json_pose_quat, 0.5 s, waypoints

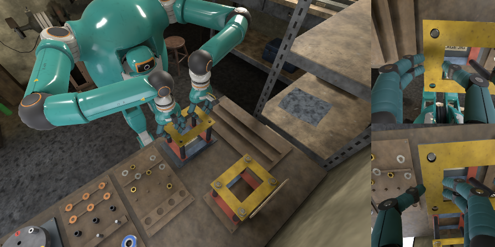R 452 -76 150, 2 3 -100, 2 100 3, 28, tips 0 -22 145, 12 23 146, -12 24 147. L 450 66 150, 2 3 -100, -2 -100 -3, 28, tips 0 23 145, 12 -22 147, -12 -22 146. Base. Camera 794 -251 705, -49 34 -80, 62 79 -5
{"right": {"position": [0.452, -0.076, 0.150], "rotation": [0.009, 0.010, 1.000, 0.017], "gripper": 0.028, "thumb": [0.000, -0.022, 0.145], "index": [0.012, 0.023, 0.146], "middle": [-0.012, 0.024, 0.147]}, "left": {"position": [0.450, 0.066, 0.150], "rotation": [0.014, -1.000, 0.010, -0.011], "gripper": 0.028, "thumb": [0.000, 0.023, 0.145], "index": [0.012, -0.022, 0.147], "middle": [-0.012, -0.022, 0.146]}, "base": [0.000, 0.000, 0.000]}

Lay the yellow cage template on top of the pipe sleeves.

{"right": {"position": [0.451, -0.076, 0.142], "rotation": [0.010, 0.011, 1.000, 0.017], "gripper": 0.013, "thumb": [0.000, -0.001, 0.136], "index": [0.012, 0.007, 0.140], "middle": [-0.012, 0.005, 0.140]}, "left": {"position": [0.450, 0.066, 0.140], "rotation": [0.013, -1.000, 0.011, -0.010], "gripper": 0.013, "thumb": [0.000, 0.000, 0.135], "index": [0.012, -0.003, 0.140], "middle": [-0.012, -0.006, 0.141]}}
